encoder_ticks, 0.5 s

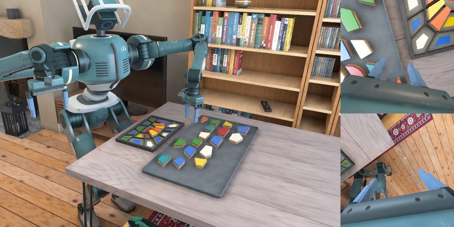R joints 122 96 -97 136 -74 109 -137, 260 -362 207, 0 0 -100, 0 -100 0, 110. L joints 108 53 -122 112 -86 69 -44, 420 242 62, 0 -1 -100, -99 16 0, 60. Torso joints 261. Base. Camera 1280 -700 621, -67 63 -39, 67 74 2
3435,3141,942,3596,1206,3289,488,110,3277,2647,657,3324,1071,2835,1551,60,261,0,0,2048

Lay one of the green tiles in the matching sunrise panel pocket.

3437,3140,944,3595,1209,3292,489,110,3260,2732,657,3130,1106,2865,971,60,259,0,0,2048
